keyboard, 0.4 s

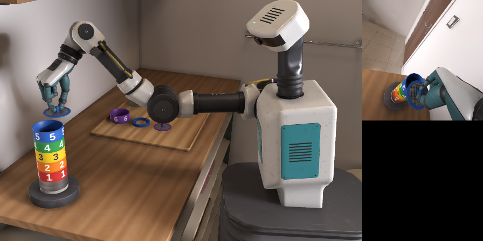R -344 460 1062, -1 100 -1, -68 -2 -73, 1, tips 15 35 124, 16 57 125, 7 45 63, -10 43 56, -22 42 51. Base. Camera 1543, 2 42 91, 100 -4 0

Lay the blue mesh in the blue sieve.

> a16 f5 s30 x1
